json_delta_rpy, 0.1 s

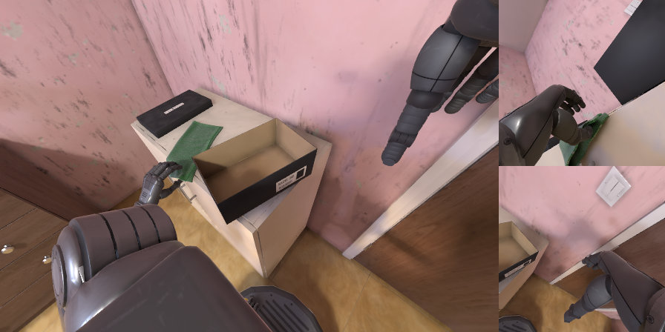R 364 52 344, 0 0 -100, 100 0 0, 96, tips 15 -12 123, 21 106 124, 4 106 125, -13 107 122, -28 104 102. L 205 536 21, 91 23 -34, -33 -8 -94, 39, tips 15 -20 124, 21 -74 125, 4 -74 125, -12 -72 122, -28 -75 110. Camera 128 59 485, 42 50 -76, 68 -72 -11

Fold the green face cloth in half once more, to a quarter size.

{"left": {"position": {"x": 0.6, "y": -0.2, "z": 2.0}, "grip": 0.36}}
